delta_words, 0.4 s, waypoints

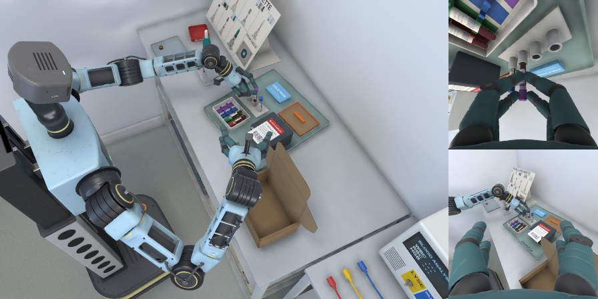R 58 845 543, 7 39 92, 99 6 -10, 112, tips 19 -66 131, 19 66 131, -19 66 131, -19 -66 131. L 103 1078 910, 69 71 -11, 17 0 99, 0, tips 19 7 131, 19 -6 131, -19 -14 131, -19 13 131. Base. Camera 1174, 0 86 51, 100 0 0

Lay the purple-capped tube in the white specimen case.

R right 0 L left 21 up 31 near 5 tipaway 15 cw 21 tipleft 4 open 1t500498499i500504498m500506498r500495498 B500500500
